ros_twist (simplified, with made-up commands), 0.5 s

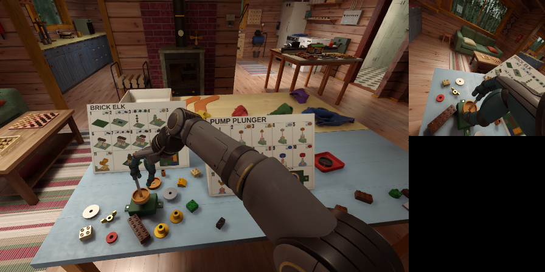R 381 291 984, -24 20 -95, 63 78 0, 34, tips 13 17 104, 20 63 105, 5 63 105. Base. Head -5 34. Camera 27 151 1356, 83 -7 -56, -9 -100 0

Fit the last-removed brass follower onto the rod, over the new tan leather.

twist: {linear: {x: -0.052, y: -0.039, z: -0.194}, angular: {x: -0.01, y: -0.01, z: 0.17}}
gripper: {position: 0.035}
thumb: {thumb_x: 0.000, thumb_y: 0.000, thumb_z: 0.000}
index: {index_x: 0.000, index_y: 0.000, index_z: 0.000}
middle: {middle_x: 0.000, middle_y: 0.000, middle_z: 0.000}
cmd_vel: {linear: {x: 0.000, y: 0.000}, angular: {z: 0.000}}
head: {pan: 0.00, tilt: 0.00}
